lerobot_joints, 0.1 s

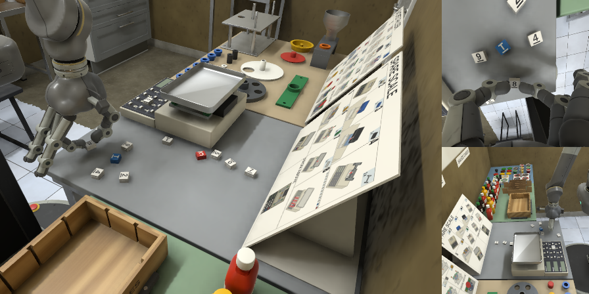R joints -50 21 -22 143 13 22 108, 339 151 24, 0 -3 -100, -21 -98 3, 15, tips 0 -21 158, 30 116 164, 0 16 160, -30 113 166. Torso joints 768. Camera 847 -178 470, -35 69 -63, 86 50 7
{"j1.pos": -50.2, "j2.pos": 21.3, "j3.pos": -21.6, "j4.pos": 142.9, "j5.pos": 13.1, "j6.pos": 22.4, "j7.pos": 108.4, "grip.pos": 10, "thumb_x.pos": 0.0, "thumb_y.pos": -21.5, "thumb_z.pos": 157.7, "index_x.pos": 30.3, "index_y.pos": 116.2, "index_z.pos": 163.9, "middle_x.pos": 0.0, "middle_y.pos": 16.4, "middle_z.pos": 159.7, "ring_x.pos": -30.3, "ring_y.pos": 113.4, "ring_z.pos": 166.4, "t1.pos": 768.1}

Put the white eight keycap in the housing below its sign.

{"j1.pos": -57.8, "j2.pos": 20.7, "j3.pos": -24.4, "j4.pos": 139.0, "j5.pos": 8.4, "j6.pos": 27.7, "j7.pos": 113.3, "grip.pos": 7, "thumb_x.pos": 0.0, "thumb_y.pos": -19.5, "thumb_z.pos": 156.7, "index_x.pos": 30.3, "index_y.pos": 113.3, "index_z.pos": 166.2, "middle_x.pos": 0.0, "middle_y.pos": 15.0, "middle_z.pos": 159.2, "ring_x.pos": -30.3, "ring_y.pos": 118.5, "ring_z.pos": 162.0, "t1.pos": 768.0}
